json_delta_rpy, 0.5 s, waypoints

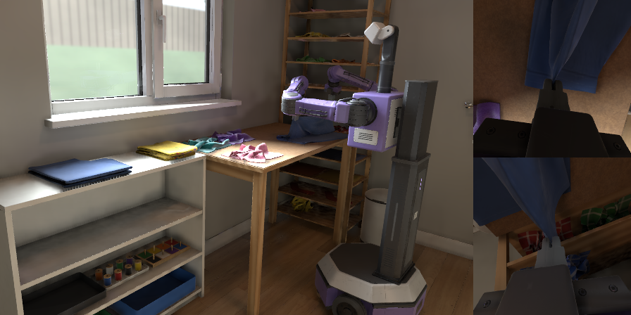R 539 -467 979, 21 -33 -92, 97 -1 23, 2. L 545 -56 919, 22 -28 -93, -97 2 -24, 3. Base. Camera -583 1818 1243, 62 -75 -25, -76 -64 3

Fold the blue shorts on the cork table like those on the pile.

{"right": {"position": {"x": 63.4, "y": 5.0, "z": 57.5}, "rotation": {"roll": 0.3, "pitch": -3.1, "yaw": -1.6}, "grip": 0.06}, "left": {"position": {"x": 48.9, "y": 6.0, "z": 26.4}, "rotation": {"roll": -1.5, "pitch": -3.1, "yaw": -2.0}, "grip": 0.05}}
